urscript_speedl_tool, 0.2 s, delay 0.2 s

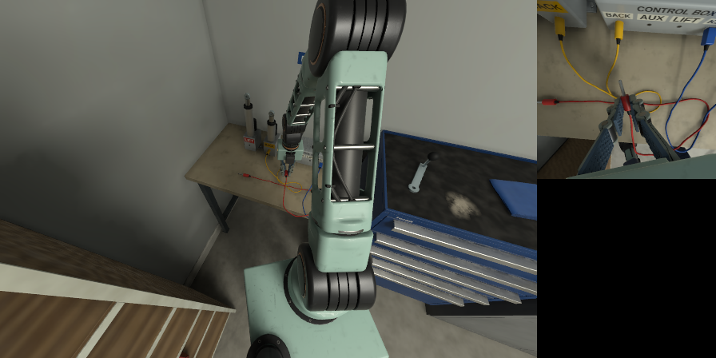R 82 632 524, 0 100 9, 100 0 -2, 14. Camera 713, 0 79 61, 100 0 0

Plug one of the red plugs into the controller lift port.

speedl(in_tool([0.079, 0.141, 0.065, -0.05, 0.00, 0.46]), a=5)
rq_move(255)
